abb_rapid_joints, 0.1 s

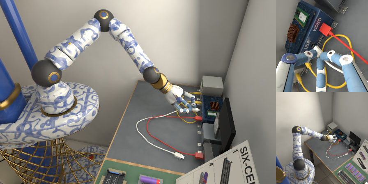R joints -46 63 -58 112 141 27 90, 667 -37 38, 71 -21 -67, -63 22 -74, 7, tips 0 -20 146, 7 0 143, -7 0 143. Torso joints 500. Base. Camera 392 -667 651, 4 79 -62, 100 -8 -4
MoveAbsJ [-46.3,63.5,-58.2,111.6,140.9,27.2,90.5], vmax, fine, tool0;
g_MoveTo 7.1;
Set_thumb [0.0,-20.5,146.5];
Set_index [7.1,0.3,142.7];
Set_middle [-7.1,0.4,142.7];
Set_torso [499.6];
Set_base [0.0,0.0,0.0];

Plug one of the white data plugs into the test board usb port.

MoveAbsJ [-44.8,62.9,-57.2,110.2,139.1,26.9,90.9], vmax, fine, tool0;
g_MoveTo 4.5;
Set_thumb [0.0,-20.7,146.5];
Set_index [-4.9,-1.1,135.9];
Set_middle [4.9,-1.1,136.0];
Set_base [0.0,-0.1,0.0];
